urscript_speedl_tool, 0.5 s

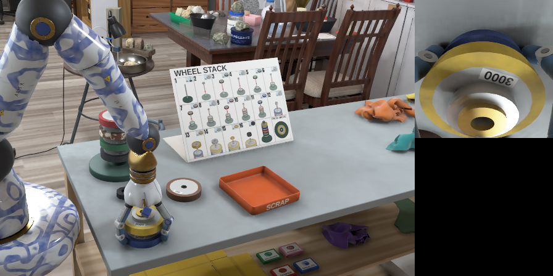R -115 717 939, 0 100 0, -95 0 31, 94, tips 0 -56 147, 48 26 147, -47 26 147. Base. Camera 732, 3 44 90, 100 -6 0

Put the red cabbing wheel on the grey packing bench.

speedl(in_tool([0.000, -0.001, -0.001, 0.00, 0.00, 0.00]), a=5)
rq_move(17)
set_thumb([0.000, -0.043, 0.000])
set_index([0.056, 0.033, -0.002])
set_middle([-0.057, 0.033, -0.002])
set_base([0.000, 0.000, 0.000])
